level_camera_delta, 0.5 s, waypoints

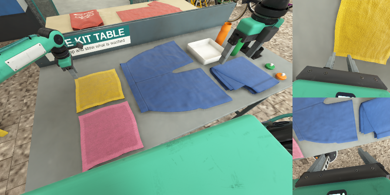R 321 268 367, 0 100 0, 95 0 32, 110. L -401 484 504, 1 100 -1, 38 -1 -92, 38. Base. Camera 548, 0 82 58, 100 0 0

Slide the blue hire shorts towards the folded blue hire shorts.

R517563589502489534500 L496503501500503500500 B500500500
